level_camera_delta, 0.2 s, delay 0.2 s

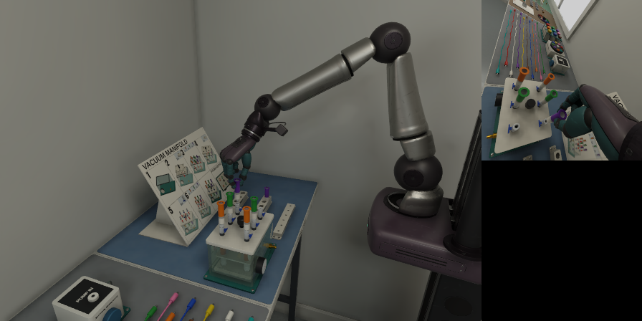R -18 415 812, -3 100 -2, -84 -3 -55, 2, tips 15 34 124, 16 57 126, 7 45 63, -10 43 56, -22 42 51. Base. Camera 643, 0 39 92, 100 1 0

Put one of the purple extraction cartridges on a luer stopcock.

R499506499500500500498t504531486i505470485m500500500r500499500l500500500 B500500500
